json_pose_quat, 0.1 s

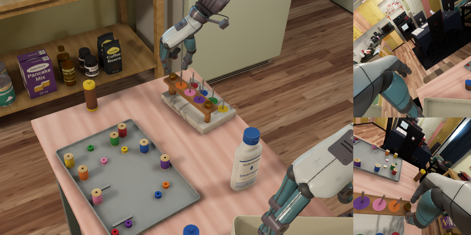R 486 -624 1013, 1 -1 -100, 98 -21 1, 16, tips 21 32 153, 23 84 155, 9 55 93. L 687 157 1330, 0 0 -100, -100 0 0, 119, tips 22 14 152, 30 -130 154, 6 -130 154. Base. Camera 1052 411 1886, -35 -64 -68, -88 47 2
{"right": {"position": [0.486, -0.624, 1.013], "rotation": [0.006, 0.779, 0.627, 0.002], "gripper": 0.016, "thumb": [0.021, 0.032, 0.153], "index": [0.023, 0.084, 0.155], "middle": [0.009, 0.055, 0.093]}, "left": {"position": [0.687, 0.157, 1.330], "rotation": [0.000, -0.707, 0.707, 0.001], "gripper": 0.119, "thumb": [0.022, 0.014, 0.152], "index": [0.030, -0.130, 0.154], "middle": [0.006, -0.130, 0.154]}, "base": [0.000, 0.000, 0.000]}

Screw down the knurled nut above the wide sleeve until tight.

{"right": {"position": [0.497, -0.624, 1.015], "rotation": [0.005, 0.744, 0.668, -0.003], "gripper": 0.017, "index": [0.022, 0.084, 0.155], "middle": [0.008, 0.055, 0.093]}, "left": {"position": [0.687, 0.158, 1.330]}}
